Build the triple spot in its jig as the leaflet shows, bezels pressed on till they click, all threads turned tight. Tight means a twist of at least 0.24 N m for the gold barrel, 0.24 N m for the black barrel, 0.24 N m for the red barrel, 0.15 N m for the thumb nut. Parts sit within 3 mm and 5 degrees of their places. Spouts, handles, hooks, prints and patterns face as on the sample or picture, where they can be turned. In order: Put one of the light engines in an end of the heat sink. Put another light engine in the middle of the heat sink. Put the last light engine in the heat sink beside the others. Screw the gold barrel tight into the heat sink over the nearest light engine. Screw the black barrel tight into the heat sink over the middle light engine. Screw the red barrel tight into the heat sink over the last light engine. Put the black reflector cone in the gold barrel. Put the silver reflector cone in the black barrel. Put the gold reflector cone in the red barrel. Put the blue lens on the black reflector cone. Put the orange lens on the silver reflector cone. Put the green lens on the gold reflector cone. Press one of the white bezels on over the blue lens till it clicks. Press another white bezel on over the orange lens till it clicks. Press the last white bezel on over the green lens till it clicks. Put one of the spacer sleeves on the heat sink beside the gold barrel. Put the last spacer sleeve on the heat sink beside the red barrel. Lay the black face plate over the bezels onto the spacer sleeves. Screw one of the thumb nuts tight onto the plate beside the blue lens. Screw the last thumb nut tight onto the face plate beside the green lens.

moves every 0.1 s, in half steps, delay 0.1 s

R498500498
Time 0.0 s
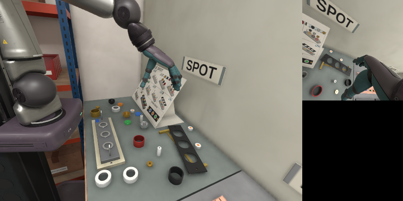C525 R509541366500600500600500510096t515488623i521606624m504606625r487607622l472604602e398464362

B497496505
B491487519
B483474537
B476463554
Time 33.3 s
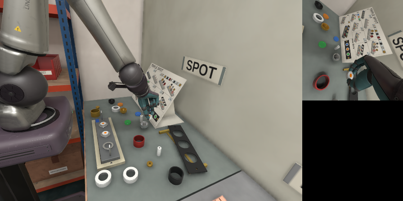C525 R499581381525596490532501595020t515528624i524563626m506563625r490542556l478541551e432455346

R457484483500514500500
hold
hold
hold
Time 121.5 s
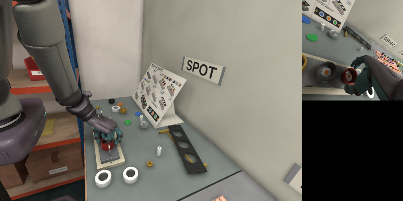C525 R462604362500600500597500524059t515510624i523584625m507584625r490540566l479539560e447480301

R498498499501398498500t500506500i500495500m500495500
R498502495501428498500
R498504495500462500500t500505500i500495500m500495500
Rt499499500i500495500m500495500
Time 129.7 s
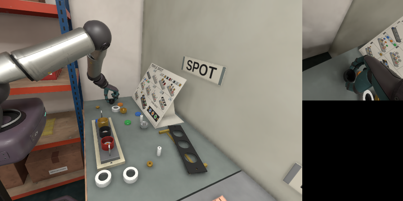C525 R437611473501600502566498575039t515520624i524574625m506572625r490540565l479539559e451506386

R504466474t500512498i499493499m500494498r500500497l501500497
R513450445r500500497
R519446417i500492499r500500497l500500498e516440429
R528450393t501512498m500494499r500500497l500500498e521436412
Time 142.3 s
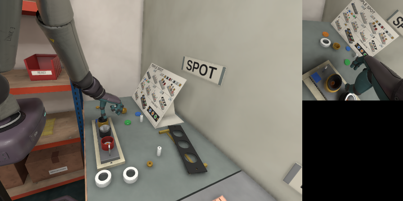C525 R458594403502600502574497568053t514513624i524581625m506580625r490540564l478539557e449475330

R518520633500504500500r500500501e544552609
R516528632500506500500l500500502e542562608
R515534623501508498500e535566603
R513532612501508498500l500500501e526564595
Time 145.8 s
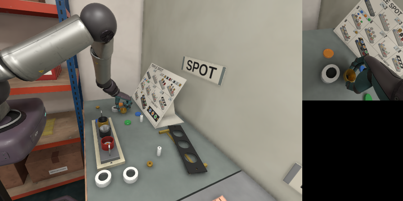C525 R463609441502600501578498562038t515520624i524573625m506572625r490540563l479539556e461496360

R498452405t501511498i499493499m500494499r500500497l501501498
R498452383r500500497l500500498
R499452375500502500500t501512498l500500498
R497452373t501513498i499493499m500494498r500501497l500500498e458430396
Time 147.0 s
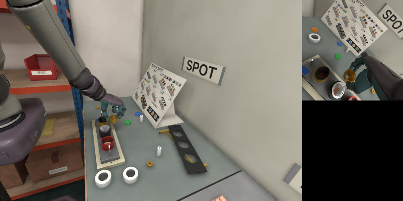C525 R462590380502600502579498561037t515520624i524572626m506571625r490542556l478542551e432466311

R492512388500498500500
R493516412500498500500
R495514436
R497508464
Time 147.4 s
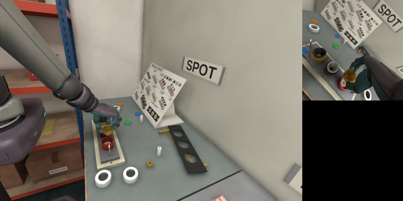C525 R461592363502600502578498562037t515520624i524572626m506571625r490542556l478542551e425468296

hold
hold
R500500500
hold
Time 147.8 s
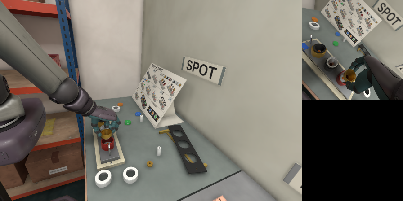C525 R461592361502600502578498562037t515520624i524572626m506571625r490542556l478542551e424468294

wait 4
R499500502
hold
hold
hold
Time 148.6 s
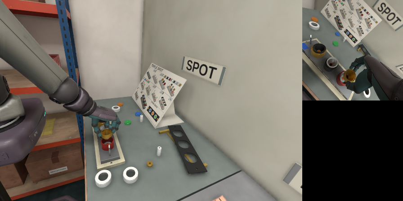C525 R461592362502600502578498562037t515520624i524572626m506571625r490542556l478542551e425469294

R500514500
R502526501
R504538501
R503538499
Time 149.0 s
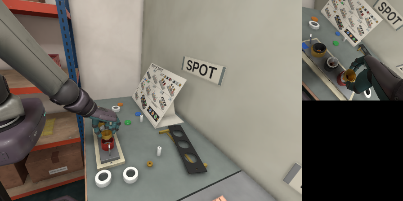C525 R461595362502600502578498562037t515520624i524572626m506571625r490542556l478542551e430473292

R500532500
R498524499
hold
R498506499
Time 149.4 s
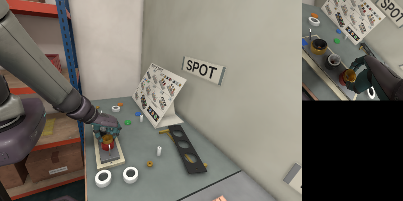C525 R462600362502600502578498562037t515520624i524572626m506571625r490542556l478542551e437479289

hold
hold
Rt501508499i499496499m500497499
R498498499t500499500i500499500m500499500
R498494499t500498500i500502500m500502500
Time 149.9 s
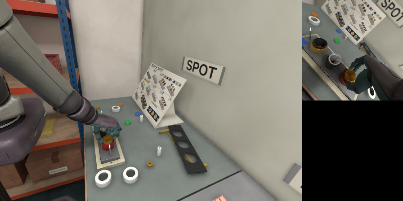C525 R462601362502600502578498562039t515519625i524572626m506572625r490542556l478542551e437479289

R499490502t500496500i500504500m500504500
R504484512500496500500t500494500i500509500m500509500r500499502l500499501
R508478529500490500500t500495500i500507500m500507500r500497503l500500503e494480526
R520480559500480500500t500498500i500503500r500499506l500499503e516484547
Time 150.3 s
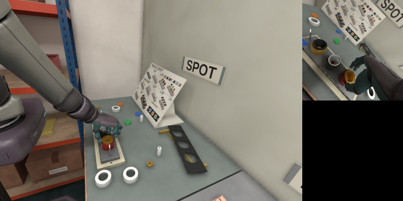C525 R462599363502600502577498564052t515513625i524580626m506579625r490541558l478541552e435476292

R530486589500472500500t500503500i499499500m500499500r500499508l501498507e539492566
R536496612500466500500t500508499i499496499m500496499r500500505l501498505
R539502622501464498500t500503500i500497500m500497500r500500503l501499504
R540506625501464498500t500505500i500497500m500498500l500500501
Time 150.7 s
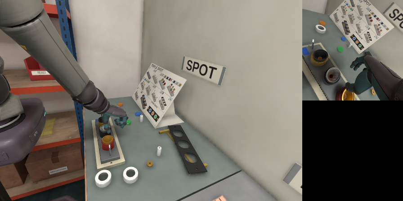C525 R468597380501600501564498576045t515518624i523578625m506577625r490540565l479539559e443475305

R538510624501466498500t500499500i500499500m501500500l500500501
R538510626502466501500
R536512625502468501500i500501500
R536512623502466501500
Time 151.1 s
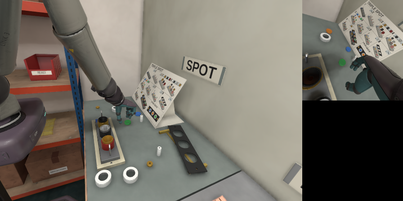C525 R475599402501600502548498588045t515517624i524577625m507577625r490540566l479539560e452478323

R536512623501466498500
R538512624501464498500
R536512623501464498500
R535512614501466498500
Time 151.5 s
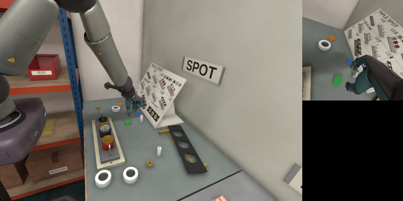C525 R481602423500600502528498596045t515517624i524577625m507577625r490540566l479539560e456483342

R532510602501470498500
R525506580502476501500
R516504558502484501500
R510502530e501516530
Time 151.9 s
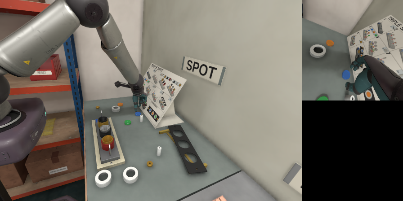C525 R486604439500600502513498599045t515517624i524577625m507577625r490540566l479539560e458489355

R505500510501496498500e498506516
hold
hold
R499498497
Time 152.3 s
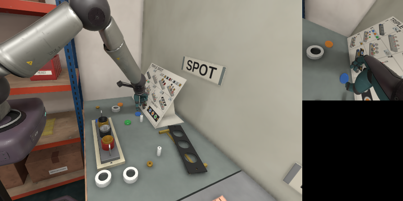C525 R487604441500600503511497599045t515517624i524577625m507577625r490540566l479539560e458490357

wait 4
R500496496
hold
hold
hold
R499520497
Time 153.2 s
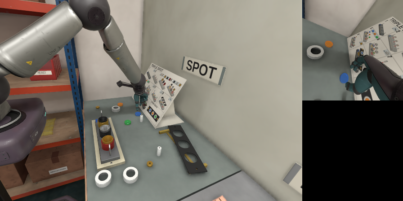C525 R487604441500600503511497599045t515517624i524577625m507577625r490540566l479539560e458489357

R499542497
R501560496
R501560498t500505500i500495500m500496500
R499544497
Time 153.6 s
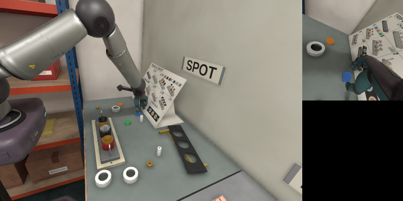C525 R487612440500600503511497599043t515518624i524576625m507576625r490540566l479539560e462496357

R499524497i500495500m500496500
R499508497t500504500i500495500m500496500
Ri500495500m500496500
Rt500503500i500495500m500496500
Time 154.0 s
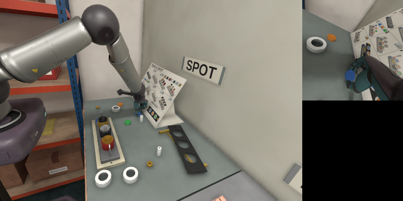C525 R487615440500600503511497599033t515523624i524570626m507570625r490540566l479539560e464499357

Rt500499500i500500499m500496500
Rt500501500i500498500m499500500
R497496497t501507499i500496499m499499499l500500499
R490482488500504500500t501513498i499493499m500497499r500500497l501500497
R477464476500510500500t501513497m500495498
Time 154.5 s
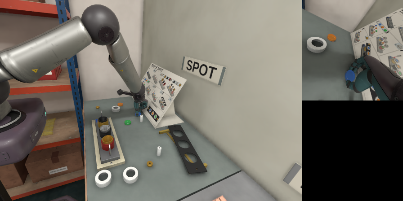C525 R487615440500600502511497599030t515523624i524568625m506569625r490540565l479539558e464498356

R453448456500520500500t501513497i499492498m500494498r500500497l501501497
R430442437500526500500r500500497l501500498
R417440421500530500500t501513497i499491498m500493499l500500498
R411442413500528500500t501514497r500500497l500500498
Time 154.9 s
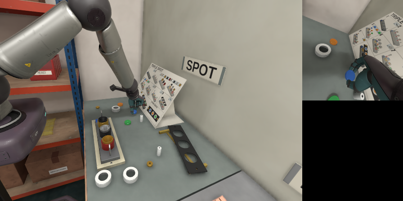C525 R477606431501600503525497597029t515524624i524568625m506568625r490540561l479539555e458486348

R410444410500526500500m500494498l500500498
R411450408499522502500r500501497l500501498
R410458406499520502500e453450420
R411466404499518502500e457460422
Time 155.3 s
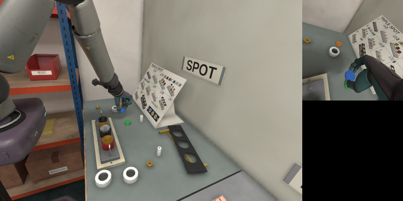C525 R462597416501600503538497592029t515524624i524568626m506568625r490541558l479540553e450475335

R414478405500516500500t502515497r500501499l500501499e464470426
R424486413500514500500e468478438
R438496431500510500500e479488454
R455500451r499501499l500501499e489496468
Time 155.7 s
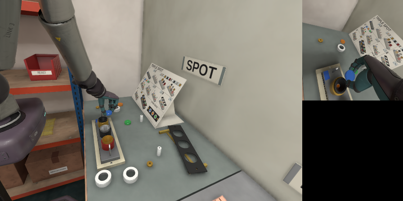C525 R448594401502600503547497588029t515524624i524568626m506568625r490541557l478541552e444471323

R475502471e496498483
Re498500493
hold
hold
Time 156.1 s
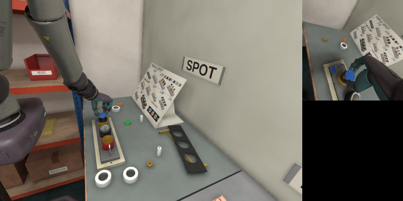C525 R445594398501600503547497588029t515524624i524568626m506568625r490542556l478542551e444471321

hold
R498498499
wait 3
R500510500
R500520500
R500524500
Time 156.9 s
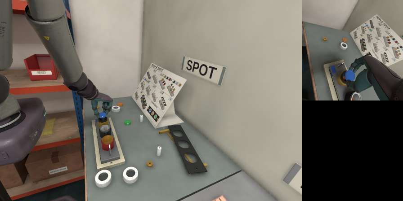C525 R445595398501600503547497588029t515524624i524568626m506568625r490542556l478542551e446473321

R501520498
hold
hold
R498500499
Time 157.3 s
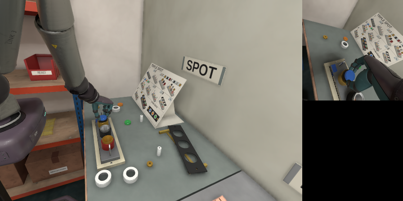C525 R446598398501600503547497588029t515524624i524568626m506568625r490542556l478542551e450476321

hold
hold
R499498497t502511498i499493499m500496499r500501500
R499496497t500504500i500498500m500499500
R499492497t500499500i500501500m500501500r500499500
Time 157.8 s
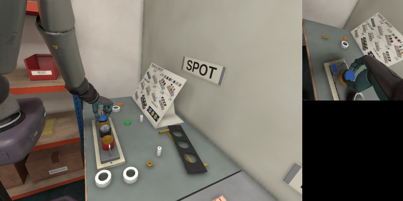C525 R446598398501600503547497588030t515523625i524568626m507568625r490543556l478542551e450476321

R497488501t500497500i500503500m500503500r500499500
R500482511500498500500t500495500i500505500m500505500
R504478527500496500500t500494499i500508499m500507500r500500503l500498503
R514480559500492500500t500496499i500506499r500499504l500499503
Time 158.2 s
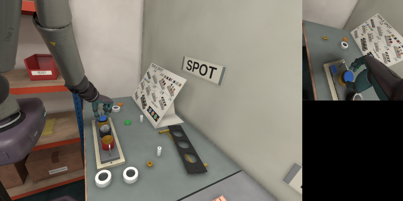C525 R446596400501600503546497589041t515518625i524574626m507574625r490542557l478541552e446473323

R521486590500488500500t500498500r500499507l501498505e496494571
R525496614500488500500l501499503e507506595
R524502627500490500500i499500500r500500504e511514607
R519508629l500500502
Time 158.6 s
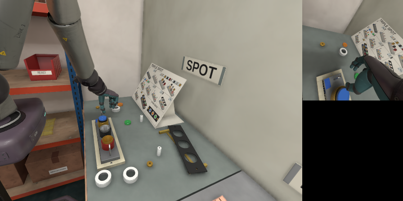C525 R450595417501600502541498591046t515516625i524577625m507577625r490540564l478540556e446473337

R514512632500500500500r500500502
R510516630501504498500l500500502
R508518631501506498500e487532619
R506520629503510499500e482538615
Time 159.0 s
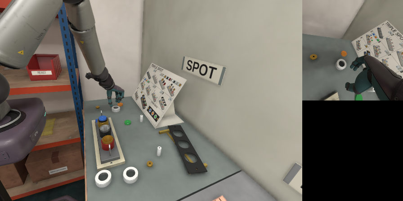C525 R452598440501600502541498591046t515516625i523577625m507577625r490540566l478540558e445477358

R505522628503512499500l501500501e474540612
R501522620502514501500e470542606
R499520609500514500500e473544593
R498516583501512498500l500499500
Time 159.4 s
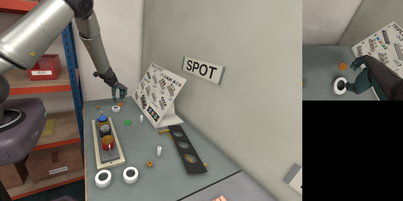C525 R453602461501600502548498588046t515516625i523577625m507577625r490540566l479540559e440483377

R499512559501510498500
R500506532
hold
hold
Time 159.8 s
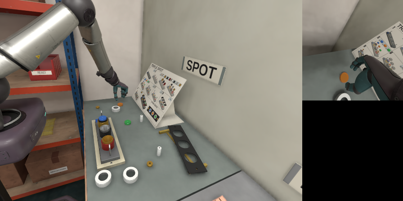C525 R453604469501600502552498586046t515516625i523577625m507577625r490540566l479539559e439488383

hold
hold
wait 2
R499508497
R499522497
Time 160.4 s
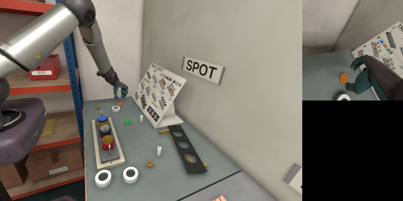C525 R453604469501600502552497586046t515516625i523577625m507577625r490540566l479539559e439488383

R496540499
R498550499
R496548499
R499540497t500506500i500496500m500495500
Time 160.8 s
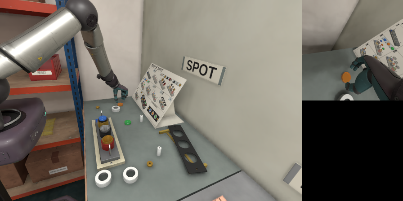C525 R453611469501600502552498586046t515516625i523577625m507577625r490540566l479539559e441493386

R499524497
R501514498t500506499i500496500m500495500
Rt500505499i500496500m500495500
Rt500504500i500496500m500495500
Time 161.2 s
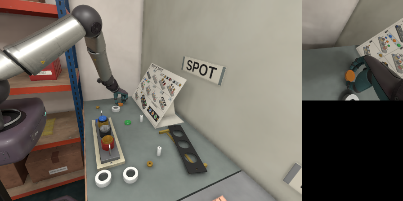C525 R453615470501600502552497586035t515522624i523573625m507571625r490540566l479539559e443496387

Rt500498500i500496500m499500500
Ri500496500m500501500
Rt500501500i500501500m500499500
R498496495t501508499i500500499m500496499r500500499
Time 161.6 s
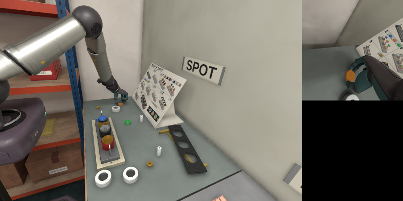C525 R453615470501600502552497586034t515521624i523569625m506570625r490540566l479539559e443496387

R498480489500502500500t501510499i500498500m500495499r500500497l501500497
R498460478t500507499i500498500
R500442451500506500500t500507499i500496500r500500497
R498436420500508500500t500508498i499496499m500494498r500500497l501501497
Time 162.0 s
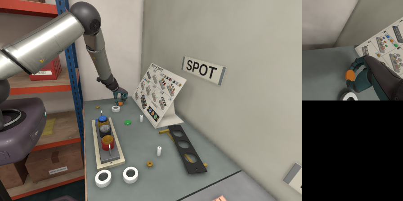C525 R453610467501600502553497585031t515524624i524569625m506569626r490540563l479539557e441491384

R498438394500510500500t500509498i499496499
R496446381500510500500t500510498i499496499r500500497l500500498
R497454375500508500500t500511498i500495499m500494498r500501497l500500498e499438408
R498460371500506500500t501513497m500493498
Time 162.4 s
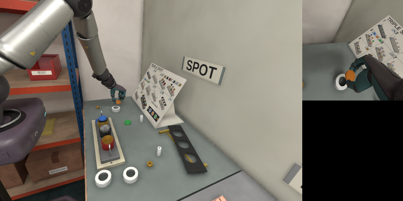C525 R452601448502600503558497582030t515524624i523569625m507569625r490540559l479539553e440479370

R499464369500506500500i499494499r500501498l500501498
R499466369t501514497i499493499m499491498r500501498
R499470369m499491497l500501499
R499474369499502502500
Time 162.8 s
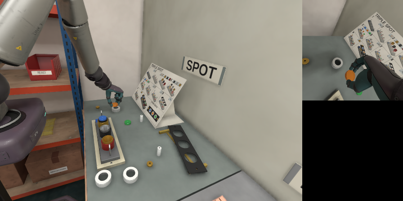C525 R453595426502600503560496580029t515524624i524568625m506568626r490542557l479541551e439470352

R500480367r499501499l500501499e481466394
R500484365e479472391
R502490366e482482386
R501496368e482490384
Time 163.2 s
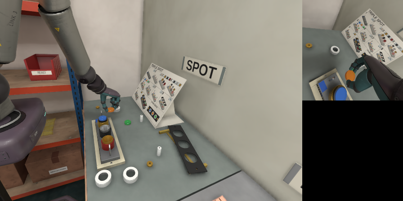C525 R453592403502600503560497580029t515524624i524568625m506568625r490542556l478541551e435465334

R503504375e488502386
R501510387500498500500e494510393
R499514412e499514412
R498512437e500514434
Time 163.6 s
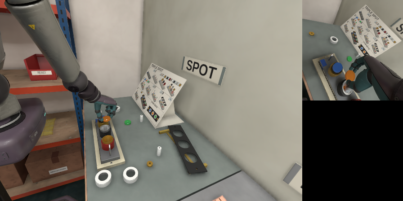C525 R453593384502600503560497580029t515524624i524568625m506568625r490542556l478541551e434466315

R498508465e500510461
Re500504483
hold
hold
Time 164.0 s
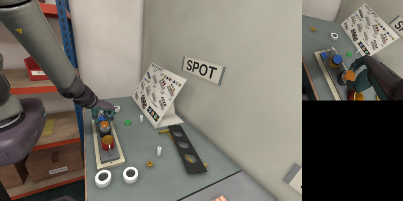C525 R453594380502600503560497580029t515524624i524568625m506568625r490542556l478541551e434467310

hold
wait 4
R501510498
R503520499
R500526500
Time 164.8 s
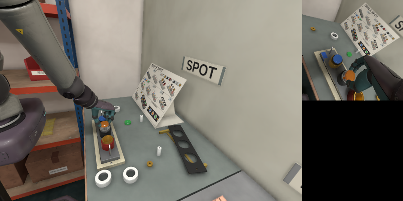C525 R453595380501600503560497580029t515524624i524568625m506568625r490542556l478541551e436468310

R500522500
R498514499498500499500
Rt500515497i499494498m500493498r500501500
hold
